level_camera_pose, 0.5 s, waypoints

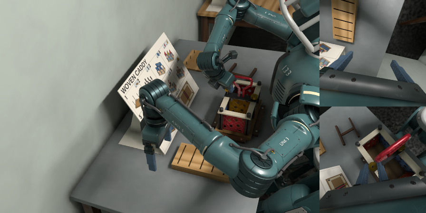R 198 814 1079, 41 83 37, 67 0 -74, 24. L -54 740 696, 0 100 0, -36 0 -93, 110. Base. Camera 954, -5 63 77, 100 8 0
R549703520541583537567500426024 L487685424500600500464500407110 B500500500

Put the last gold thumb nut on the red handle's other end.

R550705520541583537567500426001
